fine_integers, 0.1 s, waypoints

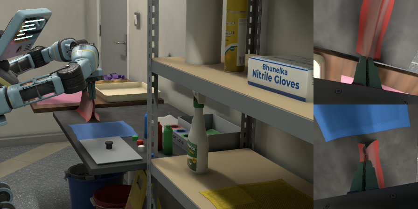R 562 -29 114, 9 0 -100, -100 -1 -9, 3. L 567 163 111, 9 1 -100, -100 0 -9, 3. Base. Camera 71 -2180 576, 34 91 -22, 94 -35 1
56228,-2895,11369,-21851,21659,-885,273,56699,16254,11057,-21773,21714,-874,273,0,0,0

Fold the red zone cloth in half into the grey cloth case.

56318,-2927,14295,-21692,21515,-1117,0,56705,16287,14082,-21635,21564,-1110,0,-32,-5,3
